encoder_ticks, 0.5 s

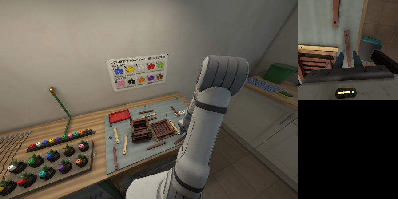R joints 35 21 135 0 24 36, 359 -209 65, 0 0 -100, -95 -32 0, 29. Torso joints 502. Camera 8 131 726, 77 -17 -62, -22 -98 0
2446,2290,3584,2053,2317,2458,29,502

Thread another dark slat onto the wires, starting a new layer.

2447,2315,3585,2054,2291,2457,29,502
